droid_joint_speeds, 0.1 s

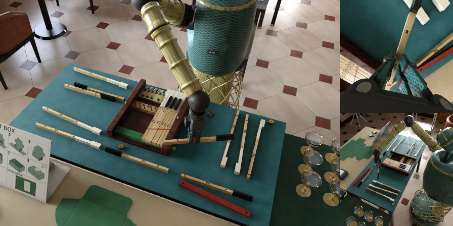R joints 128 8 41 95 -48 -54 122, 760 35 944, 3 -1 -100, 92 39 2, 12. Torso joints 588. Base. Camera 1642 158 2050, -66 -18 -73, -28 96 2

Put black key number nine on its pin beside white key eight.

[0.12, 0.49, -0.04, 0.54, -0.43, 0.07, -0.86, 1.00, 0.011, 0.000, 0.000, 0.00]
